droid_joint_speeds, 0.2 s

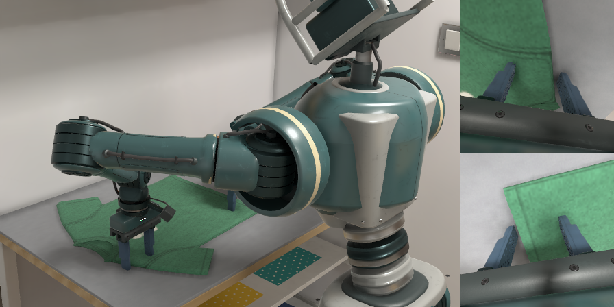R joints 88 40 -115 97 -93 62 -126, 457 -182 794, 0 5 -100, -8 100 5, 60. L joints 94 41 -124 103 87 -57 66, 431 191 794, 0 -4 -100, -7 100 -4, 60. Torso joints 373. Base. Camera -540 983 1545, 62 -69 -37, -74 -67 4

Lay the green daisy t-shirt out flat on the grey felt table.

[0.00, -0.01, 0.00, 0.03, -0.04, -0.02, 0.06, 0.52, 0.00, -0.03, 0.02, -0.01, 0.01, -0.01, 0.02, 0.53, -0.001, 0.000, 0.000, 0.00]
